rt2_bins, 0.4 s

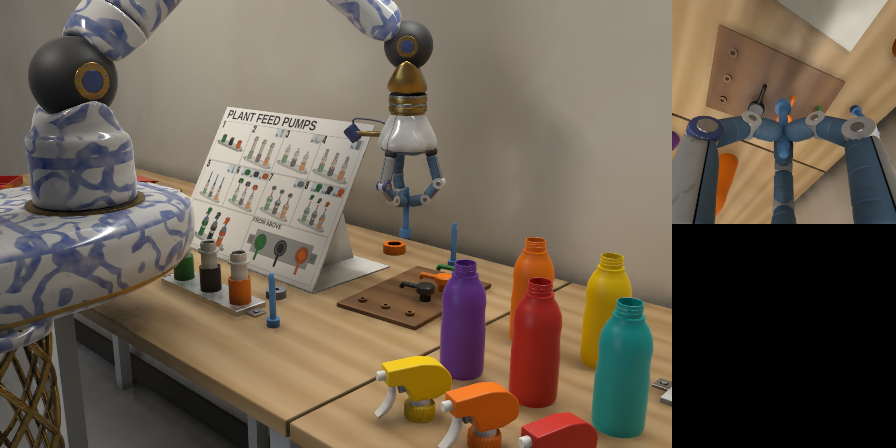R 496 -214 148, 2 1 -100, 100 -2 2, 4, tips 0 -11 131, 9 5 132, -9 5 132. Base. Camera -379 -952 435, 67 69 -27, 72 -70 -1

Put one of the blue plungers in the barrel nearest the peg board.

0 71 168 140 127 128 126 254 128 128 128 128 128 128 128 128 128 128 128 128
